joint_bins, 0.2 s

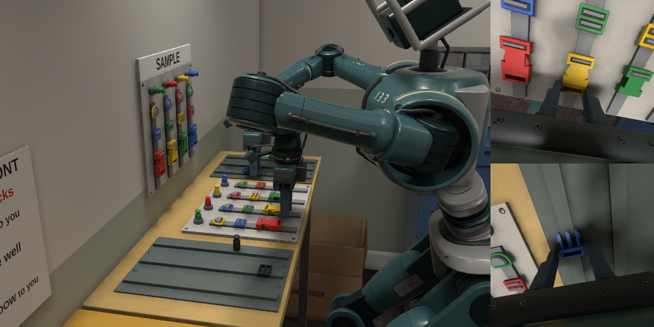R joints 108 48 -118 105 -82 73 -127, 451 -231 19, 0 0 -100, 1 -100 0, 46. L joints 107 21 -111 122 -84 69 -82, 319 41 21, 0 0 -100, 1 -100 0, 33. Torso joints 281. Base. Camera 170 1119 503, 21 -92 -32, -98 -22 -1

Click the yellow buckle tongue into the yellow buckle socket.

128 128 128 128 128 128 128 108 128 128 128 127 128 128 127 52 128 128 128 128
